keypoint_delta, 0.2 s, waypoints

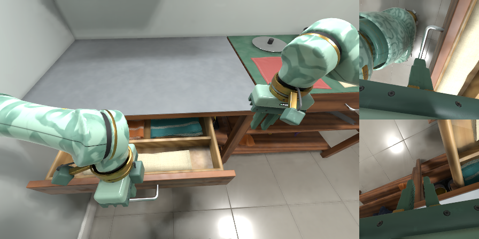R 227 326 235, 0 100 0, -99 0 13, 18. L -120 385 74, 0 99 -17, -5 17 98, 0. Base. Head -3 52. Camera 1157, 0 79 62, 100 0 0

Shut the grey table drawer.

R500500500 L500517499500501501500501501 B500500500 E500500
